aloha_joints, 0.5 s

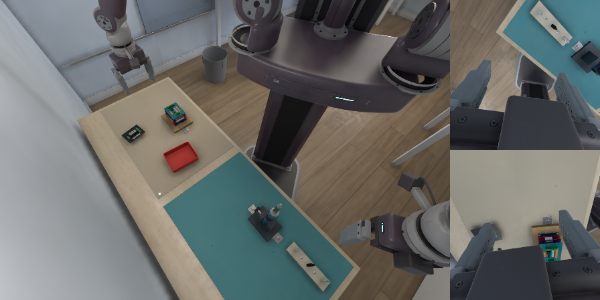R joints 79 22 60 68 0 30 36, 134 -569 126, 0 0 -100, -90 43 0, 94. L joints 0 34 15 107 0 24 0, 432 190 186, 0 0 -100, 0 -100 0, 94. Torso joints 793. Base. Camera 583 -79 634, -49 -17 -85, -35 94 2
[0.007, 0.592, 0.269, 1.866, 0.001, 0.415, -0.008, 1.00, 1.378, 0.387, 1.045, 1.194, 0.004, 0.515, 0.630, 1.00, 0.793, 0.000, 0.000, 0.000]

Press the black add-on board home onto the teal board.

[0.006, 0.600, 0.253, 1.875, 0.000, 0.414, -0.006, 1.00, 1.099, 0.525, 1.027, 1.053, 0.004, 0.527, 0.859, 1.00, 0.793, 0.000, 0.000, 0.000]
